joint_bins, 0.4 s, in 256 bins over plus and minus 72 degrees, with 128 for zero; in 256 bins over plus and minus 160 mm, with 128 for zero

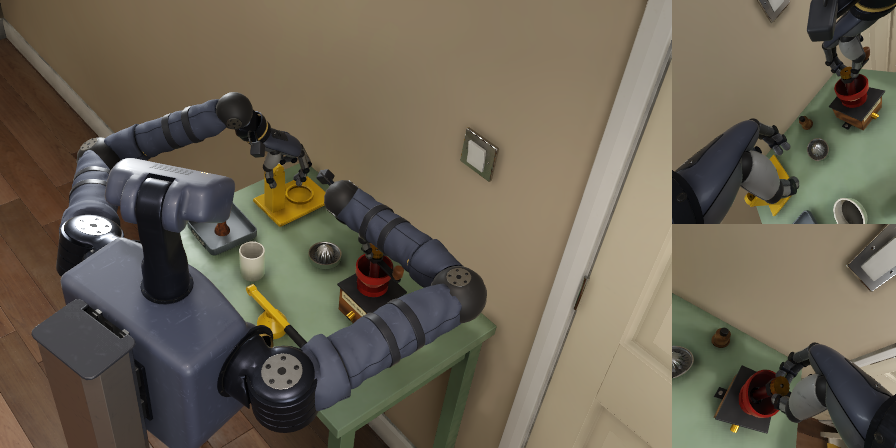R joints 97 23 -95 103 60 -93 101, 558 -61 201, 0 0 -100, 93 -37 -1, 20, tips 14 29 124, 23 65 125, 7 63 125, -10 43 56, -22 41 51. L joints 72 50 -52 109 72 -81 20, 550 185 258, 0 0 -100, -85 53 0, 40, tips 14 -19 124, 23 -74 125, 6 -74 125, -10 -41 66, -21 -40 59. Torso joints 677. Base. Camera -521 -722 1449, 59 42 -68, 62 -78 5

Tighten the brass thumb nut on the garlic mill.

127 125 129 125 129 122 136 14 129 127 129 129 129 130 128 128 128 128 128 128 128 128 128 128 128 128 128 128 128 128 107 128 128 128 128 128 128 128 128 128 128 128 128 128 128 128 128 128 128 128
